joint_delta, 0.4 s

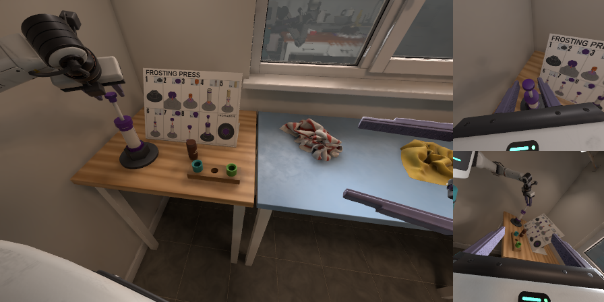R joints 21 39 4 120 -69 74 -64, 417 -119 293, 20 97 -15, 90 -12 43, 128. L joints 97 82 -80 116 -130 91 72, 499 535 270, 54 54 -65, 70 -71 0, 50. Torso joints 384. Base. Camera 148 28 498, 69 25 -68, 34 -94 0

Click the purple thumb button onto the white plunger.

R499500500500500500500500 L504500505506504510500500 B500500500
